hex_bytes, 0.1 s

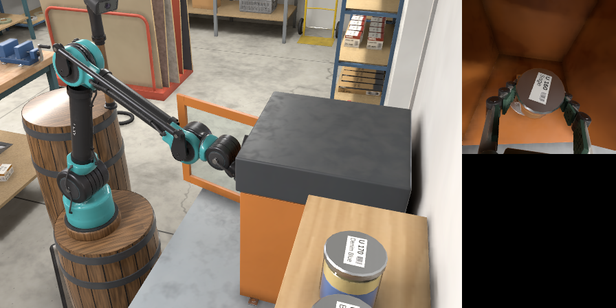R 154 810 904, 70 62 -35, -44 0 -90, 75. Camera 1860, 0 55 83, 100 1 0

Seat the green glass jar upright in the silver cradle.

85A7C489B8008008006E8
